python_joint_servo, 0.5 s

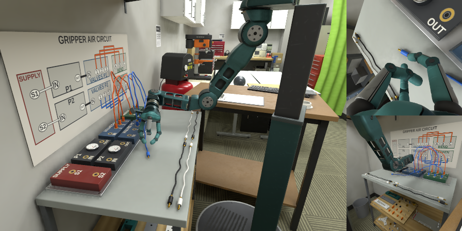R joints -26 24 74 76 -97 92, 377 359 919, -26 53 -81, 48 -66 -58, 27, tips 0 29 107, 16 9 152, -16 9 152. Torso joints 726. Base. Camera -162 966 1350, 52 -78 -36, -83 -56 0
arm.servo_j([-0.454, 0.416, 1.298, 1.335, -1.699, 1.599])
arm.gripper.move(0.027)
arm.move_thumb(0.000, 0.029, 0.107)
arm.move_index(0.016, 0.009, 0.152)
arm.move_middle(-0.016, 0.009, 0.152)
torso.move(0.726)
base.move(0.000, 0.000, 0.000)

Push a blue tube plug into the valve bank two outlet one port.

arm.servo_j([-0.461, 0.425, 1.247, 1.346, -1.681, 1.580])
